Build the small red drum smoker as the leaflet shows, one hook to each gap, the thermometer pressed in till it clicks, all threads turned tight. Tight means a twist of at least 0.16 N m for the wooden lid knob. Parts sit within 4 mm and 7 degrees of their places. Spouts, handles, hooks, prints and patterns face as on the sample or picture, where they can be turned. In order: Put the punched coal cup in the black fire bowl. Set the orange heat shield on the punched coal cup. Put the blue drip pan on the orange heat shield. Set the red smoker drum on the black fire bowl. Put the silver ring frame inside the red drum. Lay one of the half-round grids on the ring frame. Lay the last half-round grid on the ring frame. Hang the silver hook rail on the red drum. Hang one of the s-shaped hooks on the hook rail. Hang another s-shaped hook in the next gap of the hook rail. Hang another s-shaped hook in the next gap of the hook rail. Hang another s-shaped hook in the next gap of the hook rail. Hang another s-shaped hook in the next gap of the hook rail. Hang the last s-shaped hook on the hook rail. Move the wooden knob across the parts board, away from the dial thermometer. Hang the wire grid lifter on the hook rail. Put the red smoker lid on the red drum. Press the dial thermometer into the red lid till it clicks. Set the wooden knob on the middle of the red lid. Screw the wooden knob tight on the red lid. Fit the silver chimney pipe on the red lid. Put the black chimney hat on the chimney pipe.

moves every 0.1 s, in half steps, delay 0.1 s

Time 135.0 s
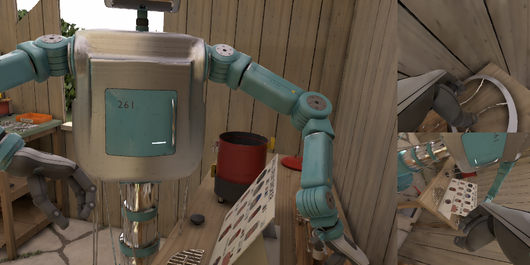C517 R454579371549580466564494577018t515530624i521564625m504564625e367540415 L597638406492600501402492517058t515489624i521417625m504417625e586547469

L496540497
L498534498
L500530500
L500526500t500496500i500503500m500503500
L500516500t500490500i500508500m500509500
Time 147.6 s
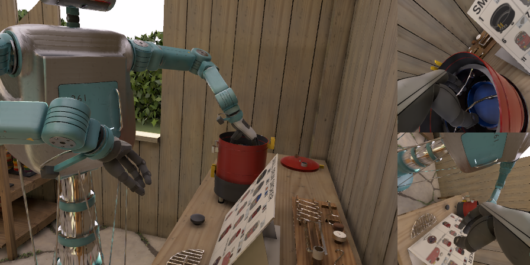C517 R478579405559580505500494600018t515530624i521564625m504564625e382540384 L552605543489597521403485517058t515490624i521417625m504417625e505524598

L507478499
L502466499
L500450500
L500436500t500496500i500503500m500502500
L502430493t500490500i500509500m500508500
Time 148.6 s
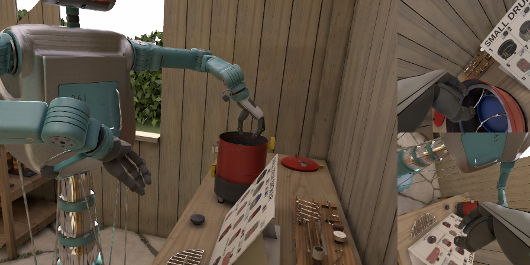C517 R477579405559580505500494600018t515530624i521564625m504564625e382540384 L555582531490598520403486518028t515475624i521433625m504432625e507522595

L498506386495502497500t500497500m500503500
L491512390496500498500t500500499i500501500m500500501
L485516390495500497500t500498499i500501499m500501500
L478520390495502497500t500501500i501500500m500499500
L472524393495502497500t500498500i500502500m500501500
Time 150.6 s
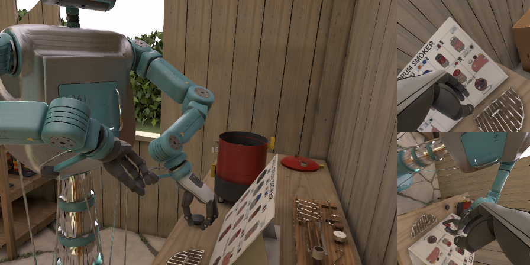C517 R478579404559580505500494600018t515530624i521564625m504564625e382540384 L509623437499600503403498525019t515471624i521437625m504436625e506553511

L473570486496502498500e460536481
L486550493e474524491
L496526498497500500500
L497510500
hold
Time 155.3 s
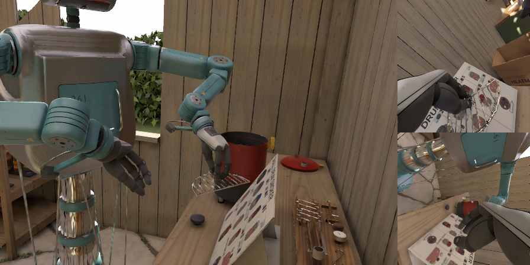C517 R477579405559580505500494600018t515530624i521564625m504564625e382540384 L522590450517596477441529576000t515460624i522451625m504451625e524528545

L554428564498538501500e487430605
L550434565501536502500
L545442559501532502500
L536456548498526501500
L530466538498520501500
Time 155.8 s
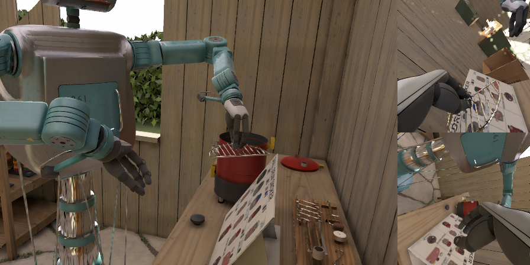C517 R478579405559580505500494600018t515530624i521564625m504564625e382540383 L537571467507596472471528591000t515460624i522451625m504451625e520510570

L527472535500516500500t503489497i498508497e487476524
L524472535502516499500e489510533
L527470550503522500500e486540549
L534460568501530502500
L539454583498538501500
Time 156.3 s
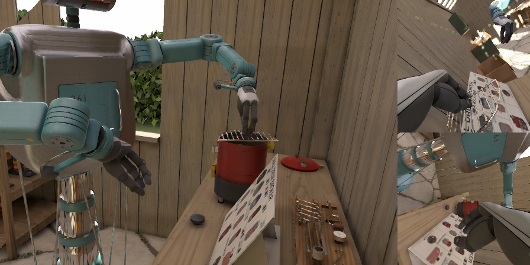C517 R477579404559580505500494600018t515530624i521564625m504564625e382540384 L544563479502596472487528595000t515460625i521451625m504451625e516508579

L538454591498540501500
L536458598500536500500
L531464602500530500500
L527474606500520500500
L522484610501510502500
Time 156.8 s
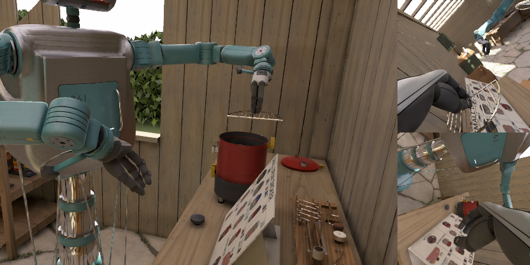C517 R478579404559580505500494600018t515530624i521564625m504564625e382540384 L553552504493595471515530594000t515460625i521451625m504452625e512514588

L518494611
L511504612
L504520610
L500534605
L495552596
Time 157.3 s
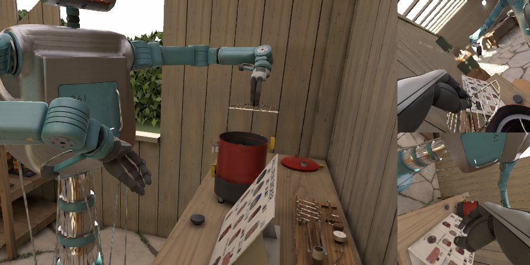C517 R478579405559580505500494600018t515530624i521564625m504564625e382540384 L556553533492595471518530594000t515460625i521451625m504452625e505518598

L493570585
L490584566
L492592546
L495584528
L498564513
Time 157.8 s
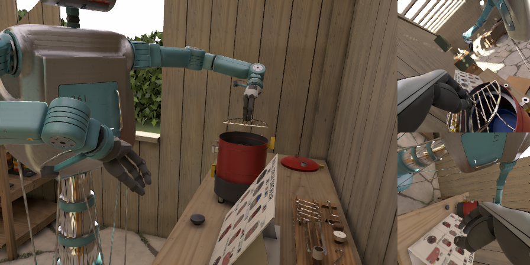C517 R477579405559580505500494600018t515530624i521564625m504564625e382540384 L554573551491595471518530594000t515460625i521451625m504452625e500521603

L498538504
L500516500
hold
hold
hold
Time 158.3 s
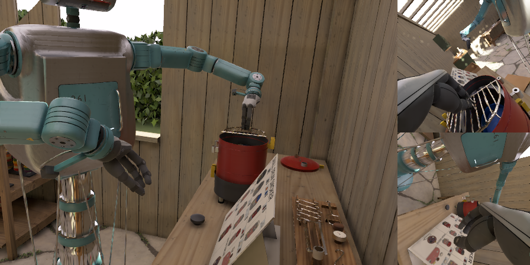C517 R478579405559580505500494600018t515530624i521564625m504564625e382540384 L554580552492596472518529594000t515460625i521451625m504452625e501521602

hold
hold
Lt504489496i499507497m500501499
hold
hold
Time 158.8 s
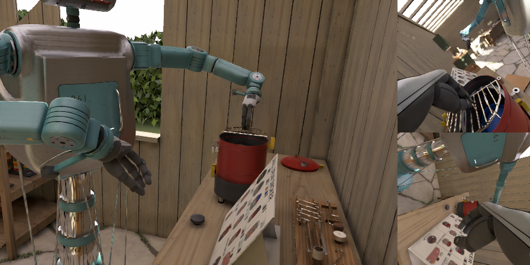C517 R478579405559580505500494600018t515530624i521564625m504564625e382540384 L554580552492596472518529594000t516460625i521452625m504452625e501521602

hold
hold
Li500505499
hold
hold
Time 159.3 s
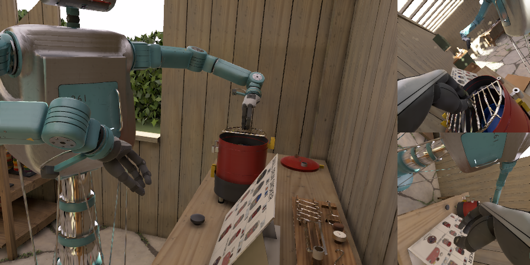C517 R478579405559580505500494600018t515530624i521564625m504564625e382540384 L554580552492596472518529594000t516460624i521452625m504452625e501521602

Li499507497
hold
Le500498503
Le500498503
Le500496503
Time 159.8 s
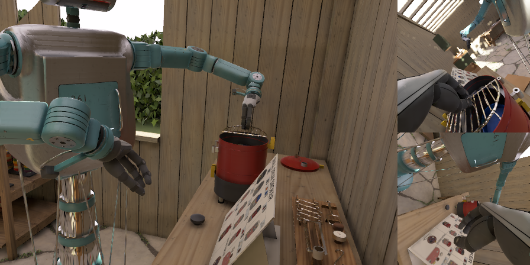C517 R478579405559580505500494600018t515530624i521564625m504564625e382540384 L554580552492596472518529594000t516459624i521451625m504451625e501521602

Le501498502
Le501498502
Le500498503
Le500496503
Le500496503
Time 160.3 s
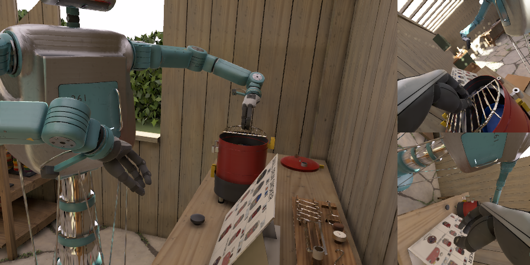C517 R478579405559580505500494600018t515530624i521564625m504564625e382540384 L554580552492596472518529594000t516459624i521451625m504451625e501521602

Le500496503
Le500496503
Le500496503
Le500496503
Le500496503
L500502500500496503500e500498503
L502506499497490505500t502490496i499508497e498498504
L502512499496486508500e498500504
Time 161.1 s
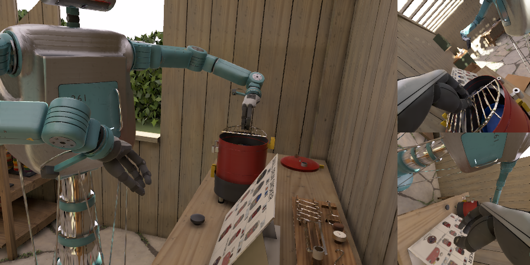C517 R478579405559580505500494600018t515530624i521564625m504564625e382540384 L554580552491595472516530594000t516459624i521451625m504451625e501521602

L500516500496486508500e500502503
L500522500498490507500e502504499
L500530500e508506494
L502540499
L500548500e515510487
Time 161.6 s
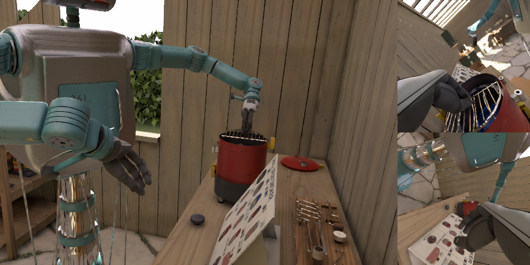C517 R477579405559580505500494600018t515530624i521564625m504564625e382540384 L554585552488594468506532594000t516459624i521451625m504451625e501522602

L500544503t500491498m500502499e511512488
L500534503e506514492
L500526503e502516496
L500520503t501491497m500503499e502514496
Re498500501 L501512502e491528505
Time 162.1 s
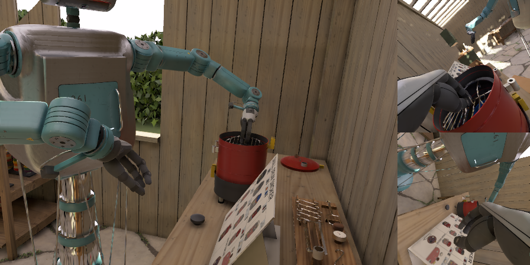C517 R478579404559580505500494600018t515530624i521564625m504564625e382540383 L554595551488594468506533594000t515457624i522450626m504451625e504525599

L501508502
hold
hold
hold
hold
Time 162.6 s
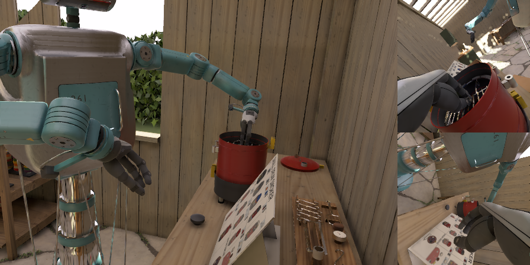C517 R478579405559580505500494600018t515530624i521564625m504564625e382540384 L554597552489594468506533594000t514456623i522450626m504451625e503529599

L499500496502496499500
L499502493502492499500
L499502496500490500500
L499500496500492500500
L500500497
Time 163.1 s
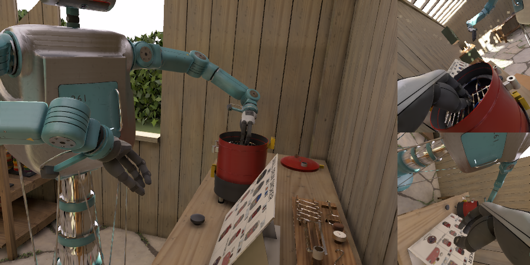C517 R477579405559580505500494600018t515530624i521564625m504564625e382540384 L554597551490594468502532595000t514456623i522450626m504451625e502526600

hold
hold
hold
Le495510504
hold
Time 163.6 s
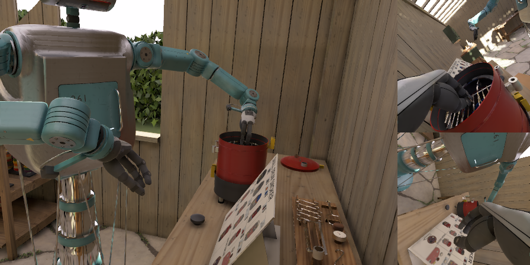C517 R478579405559580505500494600018t515530624i521564625m504564625e382540384 L554597550491594468500532595000t514456624i522450626m504451625e502525601

Le494516505
L502500499
Le491526505
Le487534506
Le484540506
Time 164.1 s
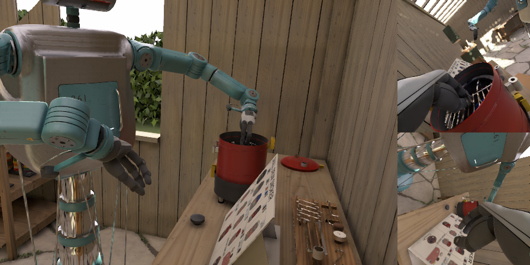C517 R477579405559580505500494600018t515530624i521564625m504564625e382540384 L554597550491594468500532595000t515456624i522450626m504452625e500529602

L500500500e483542504
Le483544501
Le485546497
Le488548492
Le485548489
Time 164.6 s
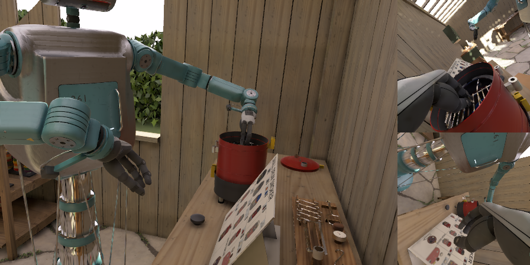C517 R478579405559580505500494600018t515530624i521564625m504564625e382540384 L554597550491594468500532595000t514456624i522450626m504451625e496541602

Le487544488
L496502501500496500500
L494500500500494500500e484518503
L496500501
hold
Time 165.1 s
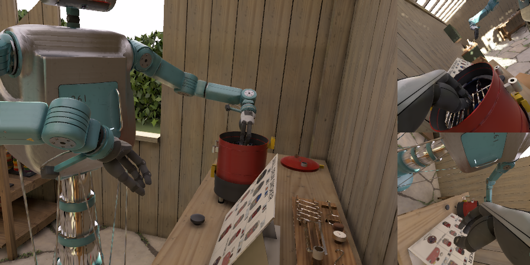C517 R478579404559580505500494600018t515530624i521564625m504564625e382540384 L554597550492594468498532595000t514456624i522450626m504451625e492550601

hold
L500500497513500500500
L499500496524502501500t501494498i499507498m501502499
L500498494530502501500t500498499i500502499m500501499
L500500494530502501500t500501500i500499500m500499500
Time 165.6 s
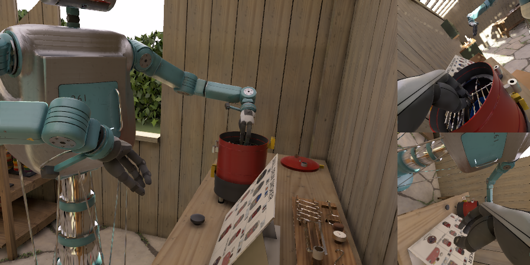C517 R477579405559580505500494600018t515530624i521564625m504564625e382540384 L553597550492597476498524597000t514456623i522450626m504451625e493548602

L500500494530502498500t500501500
L500498497528504499500t500501499i500497500m500497500
L499496498517502501500t500501499i500496500m500497500
L500496497506500500500t501504500i500491501m500492500
Lt502510500i500491500m500488500
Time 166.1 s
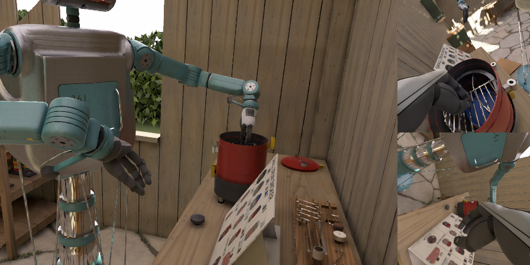C517 R478579404559580505500494600018t515530624i521564625m504564625e382540384 L553596550491600500500500600000t513461624i521450625m504449625e497539602

Lt502511500i500488500m500491500
Lt501507500
Lt500500501i500495499
hold
L500500503500504500500
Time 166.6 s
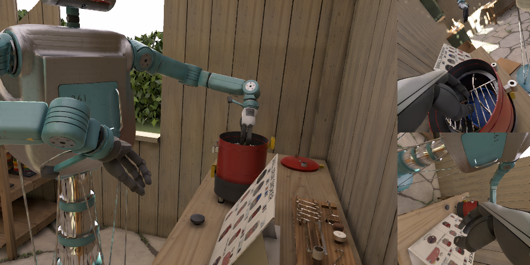C517 R478579404559580505500494600018t515530624i521564625m504564625e382540384 L553596550491600500500500600017t515471624i521438625m504439625e497539602

L501498504500512500500
L502496506500516500500
L502496506500516500500
L502498506500514500500e513492491
L501498507500510500500
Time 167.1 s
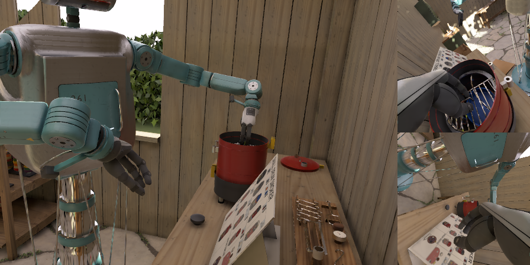C517 R478579404559580505500494600018t515530624i521564625m504564625e382540384 L554596551491600501510500600014t515468625i521439625m504439625e499539600

L502498509
L502500509
L502500506
hold
hold
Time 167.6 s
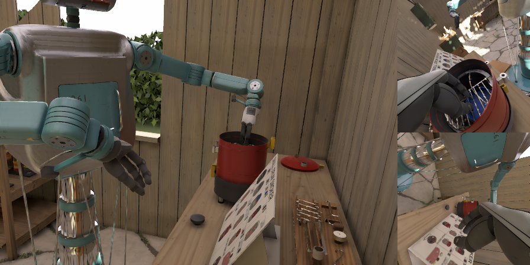C517 R478579405559580505500494600018t515530624i521564625m504564625e382540384 L554596553491600501514500599014t515468625i521439625m504438625e500538600

hold
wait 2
R501496502503508500500 L499494496
R504490505504516502500 L498484491
R508486506508524504500 L498470491
R509482508511530504500 L496458495
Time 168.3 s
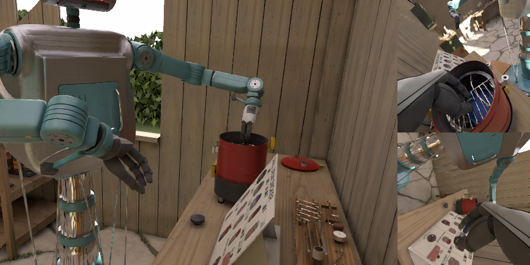C517 R478578405559581502508492599018t515530624i521564625m504564625e381540383 L554593552492600501514500599014t515468625i521439625m504438625e500537600

R511482509511534504500 L493442498498496501500
R512482511511536504500 L485434494495492504500
R513482512511536504500 L461442491491486508500
R515482511511536504500 L437458488486480512500
R513482512513536502500e495476494 L416476485483476514500
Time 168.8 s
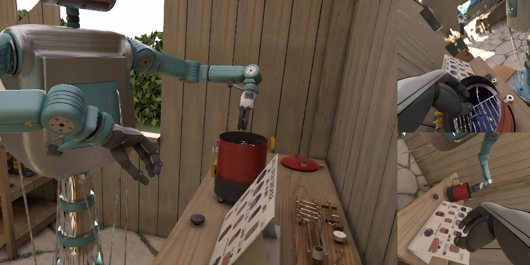C517 R481573407555583492539483591018t515530624i521564625m504564625e378538382 L548579550488599496506505600014t515468625i521439625m504438625e496536604

R513484512513536502500 L405490481482474516500t500503499i500498500m500498500
R512484511511536504500 L399502480482472516500i500497500m500497500
R515484511511536504500 L399508480482472516500t500503500
R515482511513536502500 L405514481483474514500
R516482513513536502500 L414518482485476513500
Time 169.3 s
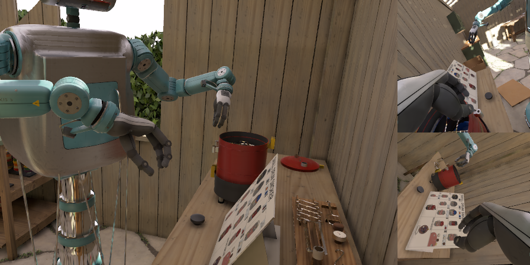C517 R485569410548586484566476571018t515530624i521564625m504564625e378532381 L522578544479595476480520596020t515471624i521436625m504436625e473557608

R516484513512536505500 L433516486488482510500
R516484513512536505500 L455512491491488508500
R516484510511536504500 L479508494
R518486511513536502500
R518488511513536502500
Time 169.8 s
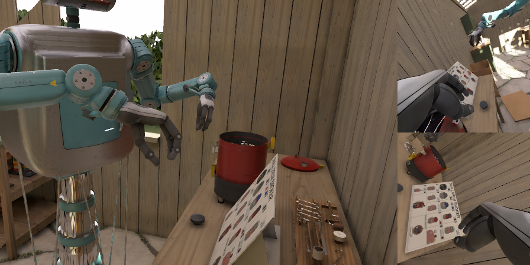C517 R488565413539590479586473543018t515530624i521564625m504564625e383533382 L509581541477591466467526591021t515471625i521436625m504435625e454565607

R516488510510532502500
R512492508507524502500
R508496506506516500500
R503498503503510500500
hold
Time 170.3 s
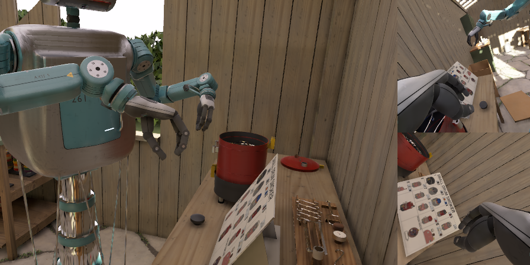C517 R492563415533592478594471521018t515530624i521564625m504564625e390536384 L510581541477591466467526591021t515471625i521436625m504435625e454565607

R500500500
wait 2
B500502502
B500506509
B500512520
B500519531
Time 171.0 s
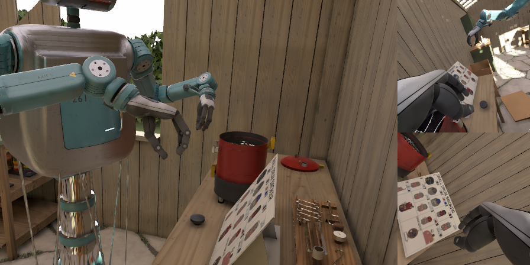C517 R493562416533592478593471521018t515530624i521564625m504564625e393536385 L510581543477591466466526591021t515471625i521436625m504435625e454565608

B500526540
B499532548
B499537556
L499500503 B499540563
B498544569
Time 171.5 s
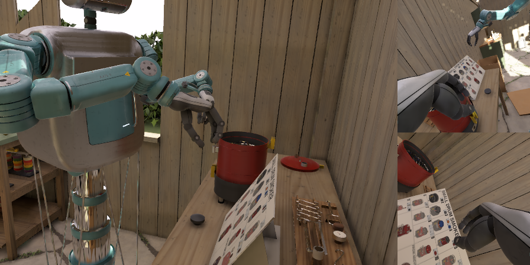C517 R516563444536592484589471536018t515530624i521564625m504564625e422536397 L512581572483591463452526584021t515471625i521436625m504435625e445565627

B498547574
B498549577
B497550578
B497550578
B498549577
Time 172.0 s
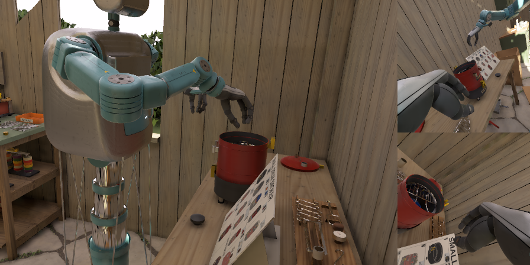C517 R544563501539592494575472559018t515530624i521564625m504564625e467536429 L504581622494591459430526567021t515471625i521436625m504435625e424565656

B498547574
B498545570
B498542565
B498537559
B499532551
